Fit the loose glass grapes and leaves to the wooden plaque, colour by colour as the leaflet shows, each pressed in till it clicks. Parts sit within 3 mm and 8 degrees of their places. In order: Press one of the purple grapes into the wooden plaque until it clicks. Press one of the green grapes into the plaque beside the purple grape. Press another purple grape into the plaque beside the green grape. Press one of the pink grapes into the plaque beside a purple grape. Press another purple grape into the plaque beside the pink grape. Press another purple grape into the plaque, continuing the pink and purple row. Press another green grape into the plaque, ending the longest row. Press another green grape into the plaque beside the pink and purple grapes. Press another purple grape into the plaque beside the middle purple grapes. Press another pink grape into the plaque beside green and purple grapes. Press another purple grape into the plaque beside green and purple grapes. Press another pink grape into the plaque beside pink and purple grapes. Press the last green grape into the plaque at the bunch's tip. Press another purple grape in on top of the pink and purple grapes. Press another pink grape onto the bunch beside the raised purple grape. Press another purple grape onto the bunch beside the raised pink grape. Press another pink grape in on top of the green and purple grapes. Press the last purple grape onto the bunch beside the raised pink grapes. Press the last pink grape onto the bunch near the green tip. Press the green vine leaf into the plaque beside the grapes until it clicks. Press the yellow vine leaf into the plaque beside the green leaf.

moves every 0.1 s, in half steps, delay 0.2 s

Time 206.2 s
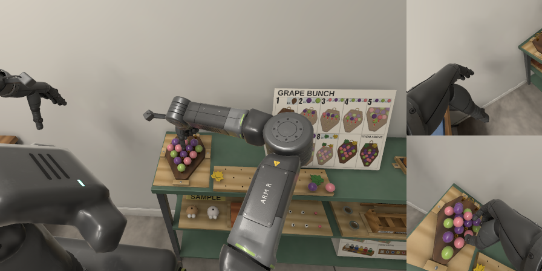C544 R484654399499600490506510599024t515520624i515574625m506544574r490540566l478539560e546590336 L382610389501600500489500401097t515512623i521394624m504394625r487393622l472396602e332574303

R613498460504500499500
R611498460504500499500e582514421
R611498460504500499500e575514416
R612498461504500499500
R613498460506500500500
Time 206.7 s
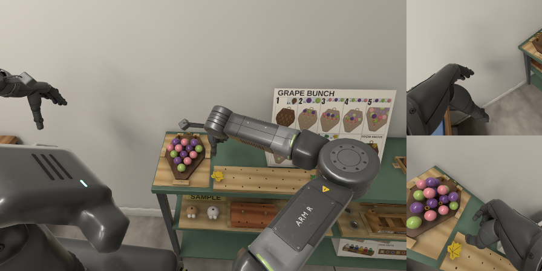C544 R511654390500600494506506600023t515520625i515573625m506543574r490540566l478539560e568593319 L382610389500600500489500401097t515512623i521394624m504394625r487393622l472396602e332574303

R611500460506498500500
R611500460
R610498463504500499500e542532402
R610498463506500500500
R612498461507500499500
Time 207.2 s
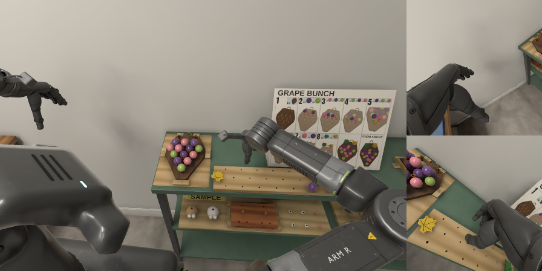C544 R539654381500600498505502600023t515520625i515573625m506543574r490540566l478539560e584601296 L383610389500600500489500401097t515512623i521394624m504394625r487393622l472396602e332574303

R613500460
R611498460504500499500
R610498463504500499500
R608500462504500499500
R609504464504500499500
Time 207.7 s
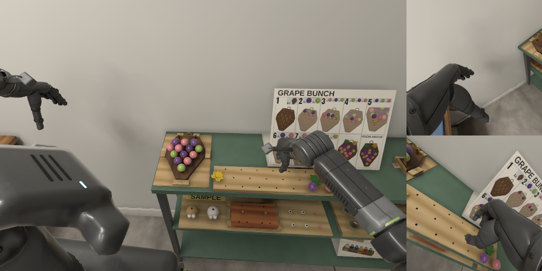C544 R566653372500600504505496600023t515520625i515573625m506543574r490540566l478539560e590610273 L383610389500600500489500401097t515512623i521394624m504394625r487393622l472396602e332573303

R603518463504500499500
R594536468504500499500
R568550475504500499500e495522470
R536550487e496516483
R512538495e498510491
